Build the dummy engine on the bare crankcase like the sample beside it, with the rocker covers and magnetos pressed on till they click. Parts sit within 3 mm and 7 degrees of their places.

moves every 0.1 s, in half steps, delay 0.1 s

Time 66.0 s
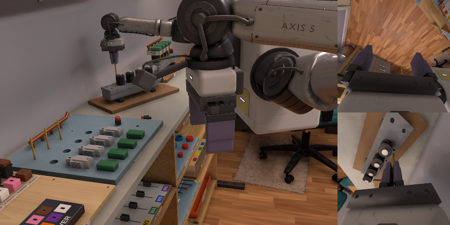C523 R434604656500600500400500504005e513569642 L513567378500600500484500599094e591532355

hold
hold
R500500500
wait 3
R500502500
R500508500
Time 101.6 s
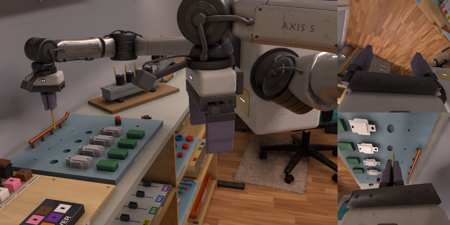C523 R405603518499600500400499505005e456570581 L513567378500600500484500599094e591532355

R597488546
R595488548
R588488557
R580490568
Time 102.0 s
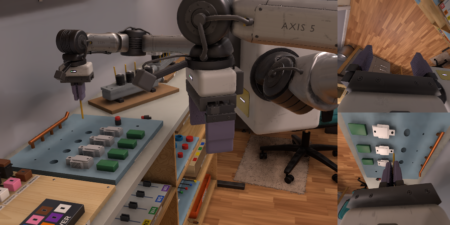C523 R426600528499600500400499505005e464571599 L513567378500600500484500599094e591532355

R564488583
R551486591
R546486596
R544486598
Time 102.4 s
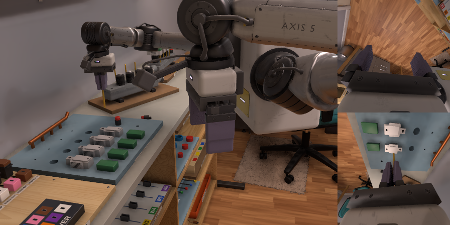C523 R440597546499600500400500505005e476570617 L513567378500600500484500599094e591532355

R544486596
R544486596
R544486596
R542486596
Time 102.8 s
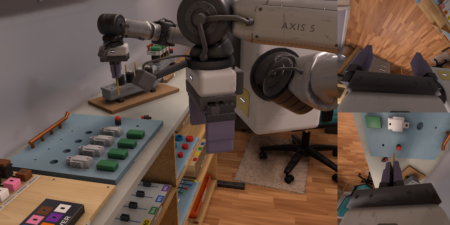C523 R450594567500600500400500505005e495568633 L513567378500600500484500599094e591532355

R542486596
R544486596
R545486594
R542484596
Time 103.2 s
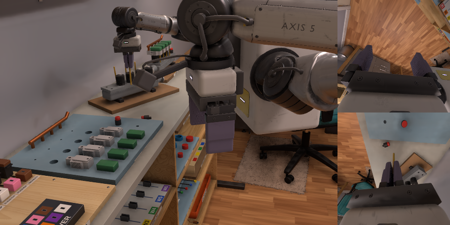C523 R460590589500600500400500505005e517566643 L513567378500600500484500599094e591532355

R542484596
R544486596e589498513
R542486596
R540486596
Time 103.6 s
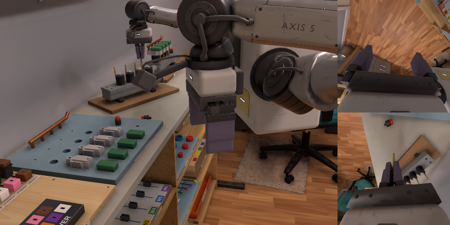C523 R469587610500600500400500505005e538564648 L513567378500600500484500599094e591532355

R532486599
R520486601e549476496
R505486603e533454494
R493486606e515450494
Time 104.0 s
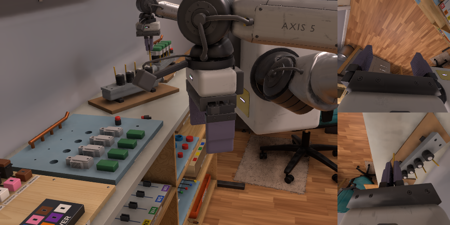C523 R476584632500600499400500505005e553562648 L513567378500600500484500599094e591532355

R481486604e490466497
R473488601e470480500
R469490601e460488501
R469490603502500500500e449504502
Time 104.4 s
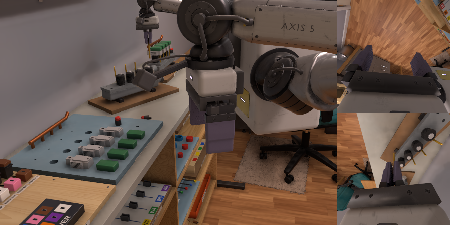C523 R473581655500600499400500505005e552555647 L513567378500600500484500599094e591532355

R467490603e433518502
R469498599e425528501
R476534578
R483568552
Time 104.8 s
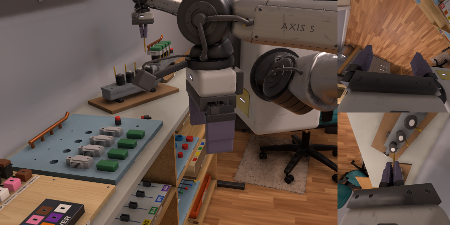C523 R467579677500600499400500505005e539557647 L513567378500600500484500599094e591532355

R489586527
R493588509
R498576500
R500560498
